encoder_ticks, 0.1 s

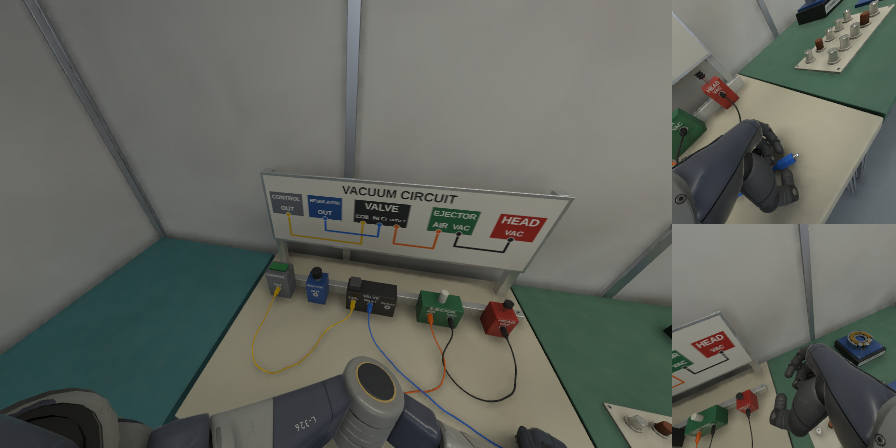R joints 67 69 0 65 55 -107 19, 446 -581 372, 38 64 -67, 80 -59 -11, 14, tips 17 27 106, 17 68 107, 6 43 74, -10 40 66, -22 39 60. L joints -56 62 -79 38 27 -59 88, 289 -376 2, -6 -12 -99, -91 42 0, 14, tips 17 -26 106, 17 -68 108, 6 -43 74, -10 -40 66, -22 -39 59. Torso joints 623. Base. Camera 119 13 682, 80 17 -57, 21 -98 0
2810,2829,2043,2784,2671,835,2260,14,17,27,106,17,68,107,6,43,74,-10,40,66,-22,39,60,1411,2754,1149,2476,2350,1377,3044,14,17,-26,106,17,-68,108,6,-43,74,-10,-40,66,-22,-39,59,623,0,0,2048

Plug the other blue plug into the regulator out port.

2809,2829,2043,2785,2671,835,2261,14,18,26,106,18,68,107,6,44,73,-10,40,65,-21,39,60,1407,2750,1148,2467,2345,1385,3049,14,18,-26,106,17,-68,108,6,-43,74,-10,-40,66,-21,-39,59,623,0,0,2048
